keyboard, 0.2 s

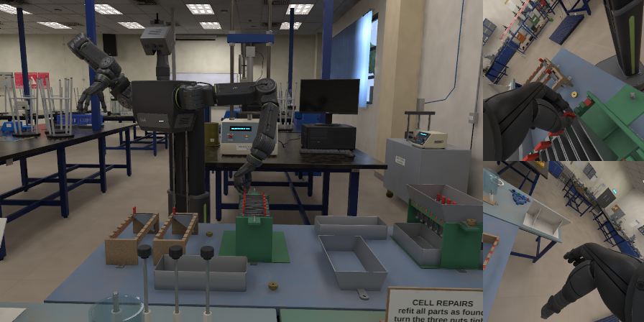R -583 66 1531, 0 100 0, -54 0 -84, 81, tips 13 -10 103, 18 89 104, 3 90 105, -11 90 102, -24 88 86. L 14 372 1466, 12 99 -7, 99 -12 -8, 1, tips 12 -31 104, 20 -45 105, 4 -44 106, -8 -34 48, -18 -34 43. Base. Camera 562, 0 17 99, 100 -1 0

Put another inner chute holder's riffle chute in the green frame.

L> f4 x1 thumb -1 13 5 index 2 -8 3 middle 0 -7 3 little 0 -1 0
